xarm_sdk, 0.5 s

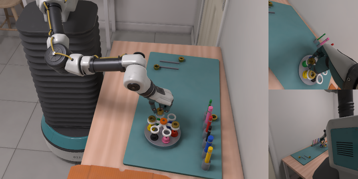R 481 -582 105, 0 0 -100, 98 22 0, 13, tips 15 27 124, 15 65 125, 7 45 63, -10 43 56, -22 42 51. Base. Camera 395 -1373 970, -2 72 -69, 100 2 0
arm.set_servo_cartesian([480.7, -582.4, 105.4, 179.8, -0.1, 102.8])
arm.set_gripper_position(113)
arm.move_thumb(15.4, 26.9, 124.4)
arm.move_index(15.3, 64.7, 125.4)
arm.move_middle(6.7, 44.7, 63.1)
arm.move_ring(-10.1, 43.4, 55.5)
arm.move_little(-22.1, 42.1, 50.5)
base.move(0.0, 0.0, 0.0)

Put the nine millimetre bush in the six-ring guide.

arm.set_servo_cartesian([481.7, -584.0, 103.2, 179.8, 0.0, 102.8])
arm.set_gripper_position(0)
arm.move_thumb(16.2, 42.1, 120.5)
arm.move_index(17.4, 50.3, 121.2)
arm.move_middle(6.6, 44.7, 63.1)
arm.move_ring(-10.2, 43.6, 55.4)
arm.move_little(-21.7, 42.2, 50.4)
base.move(0.0, 0.2, 0.0)
